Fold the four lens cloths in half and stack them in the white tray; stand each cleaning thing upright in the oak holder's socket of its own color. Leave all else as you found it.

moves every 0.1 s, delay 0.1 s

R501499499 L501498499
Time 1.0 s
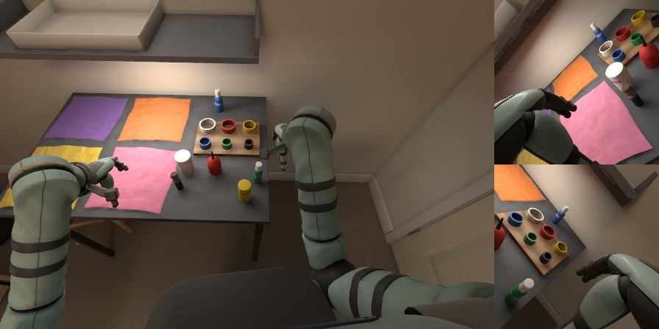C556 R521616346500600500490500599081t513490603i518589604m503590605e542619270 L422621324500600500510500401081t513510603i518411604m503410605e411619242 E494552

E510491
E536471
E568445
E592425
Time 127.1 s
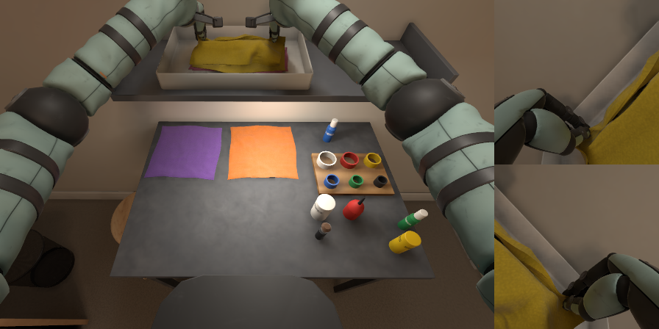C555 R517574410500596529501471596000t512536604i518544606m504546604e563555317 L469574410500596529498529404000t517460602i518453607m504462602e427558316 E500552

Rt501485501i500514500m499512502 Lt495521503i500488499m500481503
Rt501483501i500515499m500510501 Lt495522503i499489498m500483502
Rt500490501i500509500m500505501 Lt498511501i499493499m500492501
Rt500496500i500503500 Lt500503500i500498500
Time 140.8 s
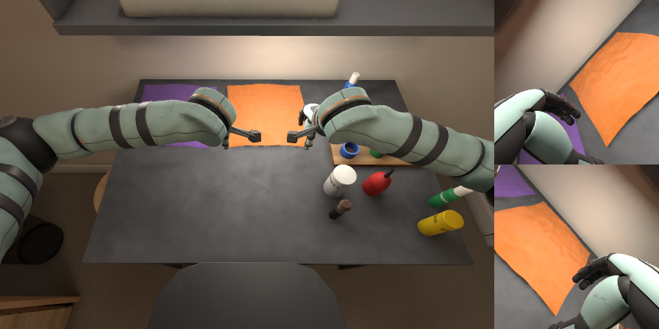C562 R535615340500600500499500600058t513504604i518575605m503574605e603579287 L487615341500600501501501400058t513496604i518425605m503425605e414574302 E500552

R502515521 L502515522
R501514521 L502514523500500500500
R501513522 L502513523
R502512523 L501511523
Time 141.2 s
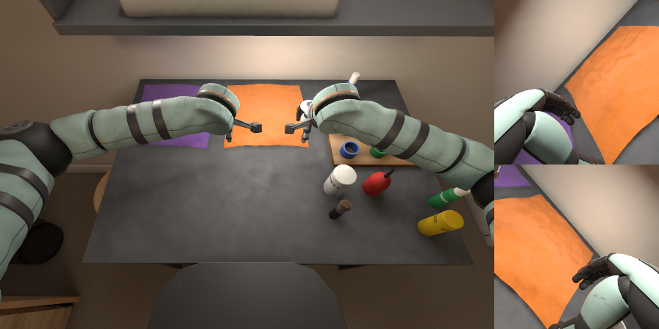C562 R536622350500600499499501600058t513504604i518575605m503574605e599581288 L488622351500600500501500400058t513496604i518425605m503425605e417576303 E500552

R502511523 L501511523
R501511523 L501511523
R501511524 L501511523
R501510524 L501510523
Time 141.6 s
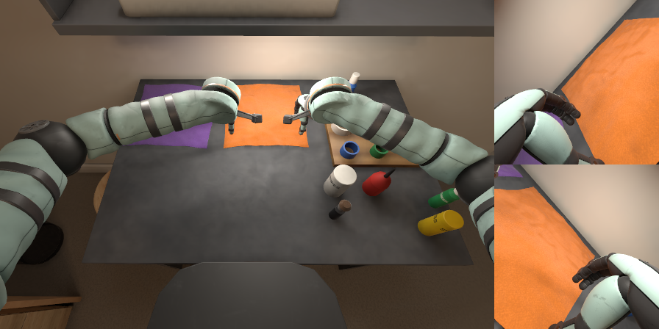C562 R536628361500600499499501600058t513504604i518575605m503574605e594582291 L488628362500600500501500400058t513496604i518425605m503425605e423577304 E500552

R500509522e487498510 L501509520
R500508519 L501507517
R501505514 L500505513
R500502509 L500503508
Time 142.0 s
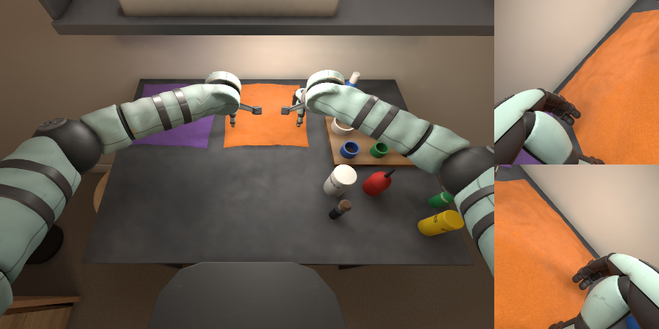C562 R537633370500600499499501600058t513504604i518575605m503574605e590582294 L489632370500600500501500400058t513496604i518425605m503425605e428577305 E500552

R500500505 L499501503
R500499501 L499499500
hold
hold
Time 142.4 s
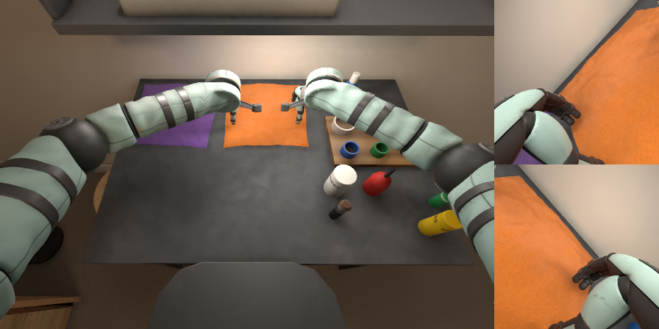C562 R537633373500600500499500600058t513504604i518575605m503574605e589582295 L489633372500600500501500400058t513496604i518425605m503426605e429577305 E500552

hold
R500502499 L500502499
R500505500 L500507500
R499505500 L500509500
R499503500 L500508499
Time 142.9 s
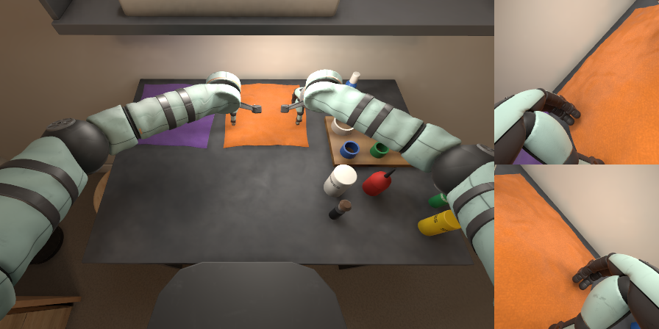C562 R537635373500600500499500600058t513504604i518575605m503574605e588582295 L489636373500600500501500400058t513496604i518425605m503426605e430578305 E500552

L499506499
L499503499
R500500499
L499502499
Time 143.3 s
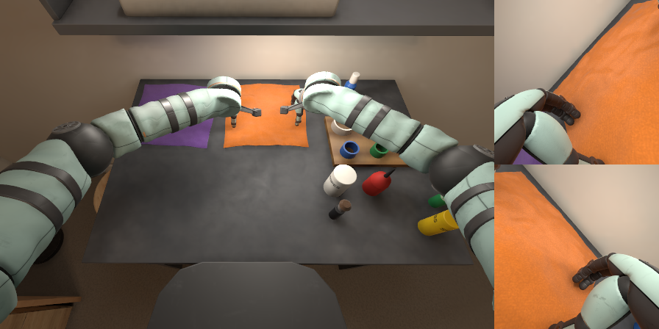C562 R537636373500600500499500600058t513504604i518575605m503574605e587583295 L489638373500600501501501400058t513496604i518425605m503426605e430579305 E500552

R499500500
L499501499
R500500499 Lm500499501
hold
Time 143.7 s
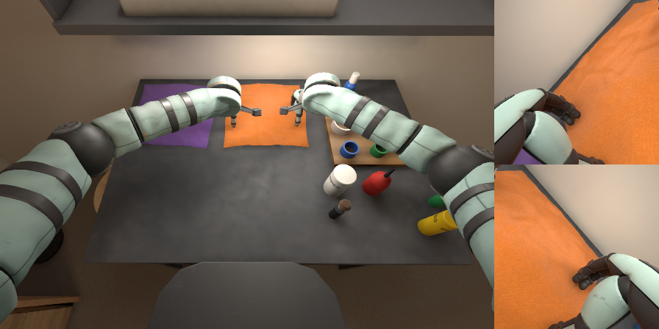C562 R537637373500600500499500600058t513504604i518575605m503574605e587583295 L489637373500600501501501400058t513496604i518425605m503426605e430579305 E500552

hold
R499499500 Lm500498501
R499500500
R500500499 L499500498
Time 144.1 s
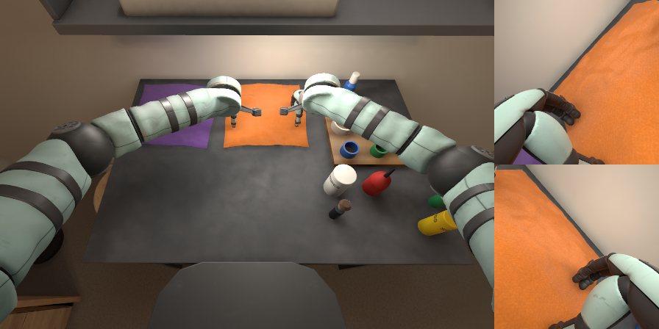C562 R537637373500600500499500600058t513504604i518575605m503575605e587583295 L489637373500600501501501400058t513496604i518425605m504426605e430579305 E500552

R500500499
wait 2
Rt500504500i500496500m500497500 Lt500496500i500504500m500503500
R500500499t500510500i500490500m500491500 L499501499t500490500i500510500m500509500
R500501499t500513500i500488500m500488500 Lt500488500i500513500m500512500
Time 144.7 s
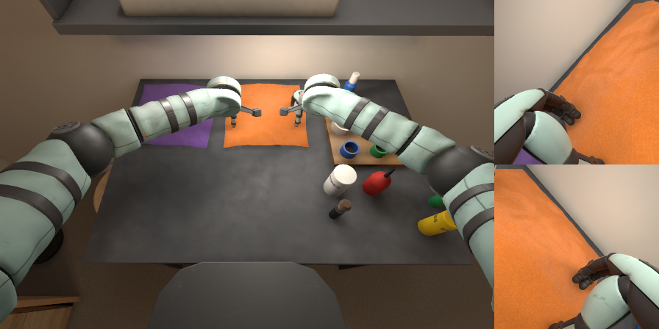C562 R537637373500600500499500600052t513507604i518571605m504574605e587583295 L489637373500600501501501400053t513494604i518430605m504426605e430579305 E500552

Rt500511500i500493500m500488500 Lt500492500i500507500m500506500
Rt500504500i500495500m500501500 Lt501488499i500506499m500505499
Rt500503500i500497500m500504500 Lt502476495i500513497m500510498
R500502499t500503500 Lt503468490i500518495m500513497
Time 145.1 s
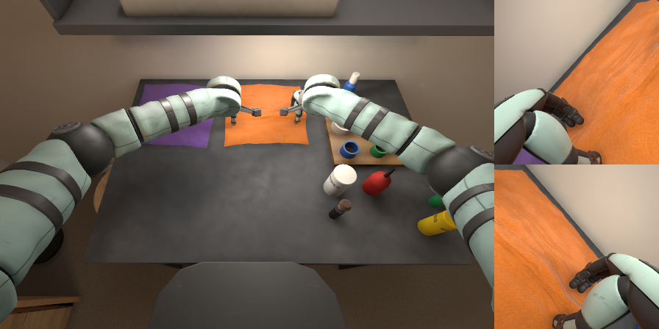C562 R537637374500600500499500600039t513515605i518563605m503570605e587583295 L489638373500600500501500400024t514476603i518445603m504435604e430579305 E500552

Rt500505499i500496499m500497500 Lt503471490i499516495m500513497
Rt501517496i499488497m500492499 Lt501485494i499510497m500510498
Rt503528491i499481495m500488498 Lt500498500i500504500m500505500
R500501498t503528491i499482495m500487498 L500499499t499502502i500502501m500502501
